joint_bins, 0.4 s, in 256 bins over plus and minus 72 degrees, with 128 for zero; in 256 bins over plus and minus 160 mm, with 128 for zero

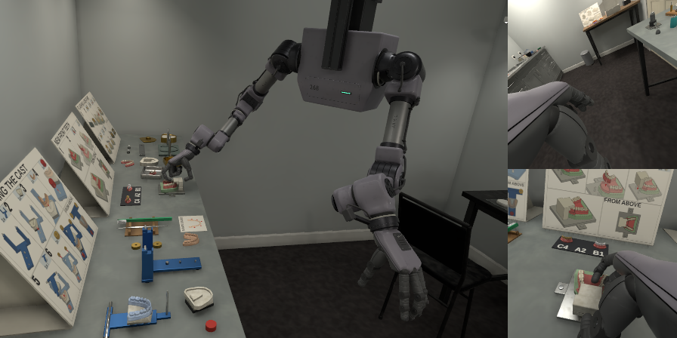R joints -38 45 104 6 -28 92, 337 -482 34, 27 36 -90, 69 -72 -8, 31, tips 15 14 109, 24 77 109, 5 43 67, -12 42 59, -27 39 54. L joints 21 8 80 -26 -78 72, 572 427 121, 16 -2 -99, -34 -94 -4, 96, tips 15 12 123, 26 -105 124, 5 -106 125, -16 -106 122, -40 -102 103. Torso joints 591. Base. Camera 1264 561 596, -77 -55 -33, -61 79 9

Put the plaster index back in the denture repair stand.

120 140 135 121 127 147 80 128 129 128 128 128 128 128 128 130 128 127 131 128 128 130 128 128 128 128 128 128 255 128 128 128 128 128 128 128 128 128 128 128 128 128 128 128 128 128 128 128
